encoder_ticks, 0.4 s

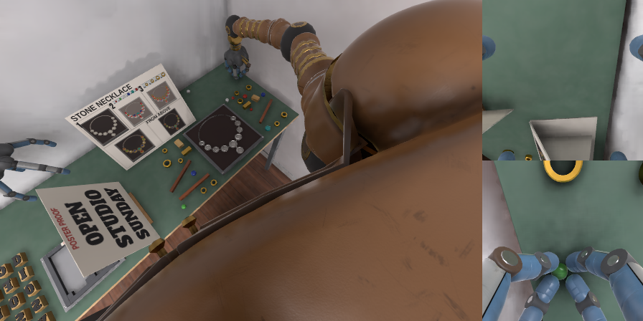R joints 46 75 -103 44 84 -68 -41, 816 -579 22, 4 -8 -100, 73 68 -2, 19, tips 0 -20 179, 19 0 179, 0 19 179, -20 0 179. L joints 60 72 -84 84 82 -88 -111, 737 417 168, 2 -20 -98, 68 72 -13, 190, tips 0 105 179, 105 0 179, 0 -105 179, -105 0 179. Torso joints 450. Base. Camera 85 -36 811, 31 -25 -92, -61 -79 0
2566,2904,880,2549,3001,1271,1581,19,0,-20,179,19,0,179,0,19,179,-20,0,179,2736,2871,1088,3001,2982,1051,786,190,0,105,179,105,0,179,0,-105,179,-105,0,179,450,0,0,2048

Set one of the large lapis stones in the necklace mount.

2584,2894,897,2567,3024,1241,1566,20,0,-21,179,21,0,179,0,21,179,-22,0,180,2734,2871,1088,3000,2982,1051,785,190,0,105,179,105,0,179,0,-105,179,-105,0,179,450,0,0,2048
